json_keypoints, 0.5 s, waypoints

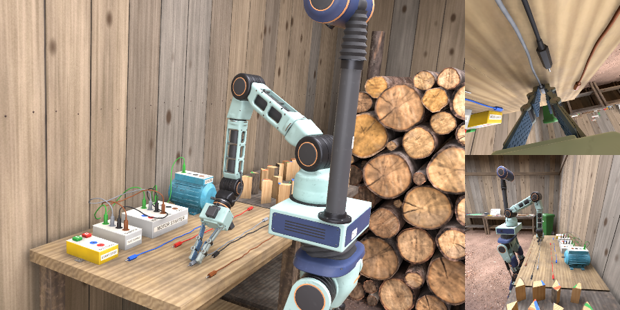R 363 122 23, -1 71 -70, -100 -3 -2, 13. Base. Camera -438 1335 646, 49 -85 -19, -86 -51 6
{"arm": {"points": [364.3, 36.5, 107.1, 380.1, 122.8, 23.5, 346.9, 121.8, 22.8]}, "base": [0.0, 0.0, 0.000]}

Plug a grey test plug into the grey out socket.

{"arm": {"points": [364.6, 36.6, 131.2, 377.2, 122.7, 47.4, 350.4, 121.9, 46.9]}, "base": [-0.6, -0.3, -0.001]}
